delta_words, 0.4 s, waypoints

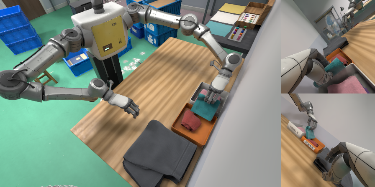R -92 675 415, 35 92 -17, 83 -39 -40, 40, tips 14 23 134, 25 79 135, 7 79 135, -11 79 132. L 339 682 488, -15 97 -20, 57 25 78, 7, tips 17 -43 132, 24 -65 135, 6 -67 135, -11 -62 132. Base. Camera 1601, -5 78 63, 100 7 0

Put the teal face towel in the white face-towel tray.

R right 0 close 1t500500500 L right 31 down 17 away 42 tipnear 4 tipleft 3 close 7t500489496i499508498m500504498r500500500
